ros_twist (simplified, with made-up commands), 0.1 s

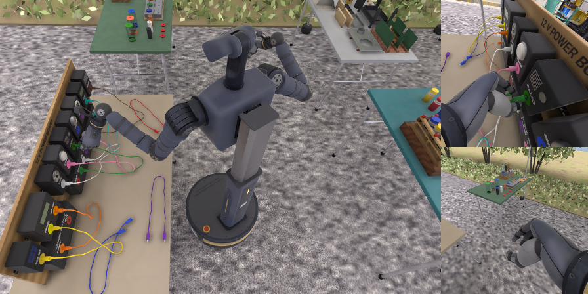R 407 -398 1117, 19 50 -85, 94 -34 0, 13, tips 15 27 124, 16 67 126, 6 43 74, -10 40 66, -22 39 60. L 425 597 985, 46 52 -72, 86 -48 20, 3, tips 15 -34 124, 16 -59 126, 7 -45 63, -10 -43 56, -22 -42 51. Base. Camera -515 529 2057, 43 -37 -82, -59 -80 6

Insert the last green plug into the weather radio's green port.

right_twist: {linear: {x: 0.000, y: 0.000, z: 0.000}, angular: {x: 0.00, y: 0.00, z: 0.00}}
right_gripper: {position: 0.013}
right_thumb: {thumb_x: 0.000, thumb_y: 0.000, thumb_z: 0.000}
right_index: {index_x: 0.000, index_y: 0.000, index_z: 0.000}
right_middle: {middle_x: 0.000, middle_y: 0.000, middle_z: 0.000}
right_ring: {ring_x: 0.000, ring_y: 0.000, ring_z: 0.000}
right_little: {little_x: 0.000, little_y: 0.000, little_z: 0.000}
left_twist: {linear: {x: 0.003, y: 0.005, z: -0.005}, angular: {x: -0.01, y: 0.00, z: 0.04}}
left_gripper: {position: 0.000}
left_thumb: {thumb_x: 0.005, thumb_y: -0.046, thumb_z: -0.024}
left_index: {index_x: 0.007, index_y: 0.046, index_z: -0.029}
left_middle: {middle_x: 0.000, middle_y: 0.000, middle_z: 0.000}
left_ring: {ring_x: 0.000, ring_y: 0.000, ring_z: 0.000}
left_little: {little_x: 0.000, little_y: 0.000, little_z: 0.000}
cmd_vel: {linear: {x: 0.000, y: 0.000}, angular: {z: 0.00}}
